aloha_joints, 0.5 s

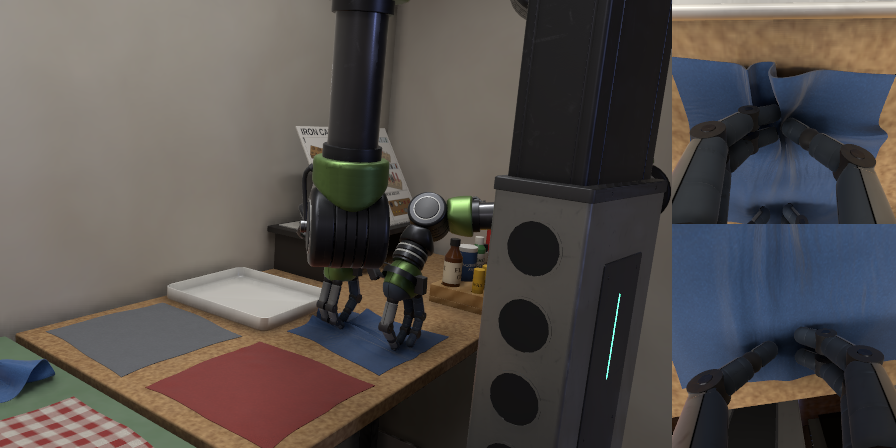R joints -30 -34 116 36 -68 106, 212 -81 816, 0 -4 -100, 7 -100 4, 15, tips 0 -15 144, 12 18 146, -12 17 146. L joints -39 -4 94 31 -63 126, 356 -70 814, 0 1 -100, 7 -100 -1, 0, tips 0 7 140, 12 -11 144, -12 -11 144. Torso joints 715. Base. Camera -419 752 1226, 69 -70 -19, -71 -71 6
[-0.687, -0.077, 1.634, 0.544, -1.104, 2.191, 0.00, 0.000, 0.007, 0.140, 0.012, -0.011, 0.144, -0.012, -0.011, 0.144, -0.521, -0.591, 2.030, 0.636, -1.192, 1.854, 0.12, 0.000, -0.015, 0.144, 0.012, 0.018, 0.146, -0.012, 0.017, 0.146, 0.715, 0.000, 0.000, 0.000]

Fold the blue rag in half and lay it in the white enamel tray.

[-0.684, -0.075, 1.622, 0.553, -1.098, 2.182, 0.07, 0.000, 0.013, 0.145, 0.012, -0.012, 0.146, -0.012, -0.012, 0.145, -0.520, -0.586, 2.015, 0.638, -1.185, 1.847, 0.07, 0.000, -0.013, 0.144, 0.012, 0.013, 0.146, -0.012, 0.014, 0.145, 0.715, 0.000, 0.000, 0.000]
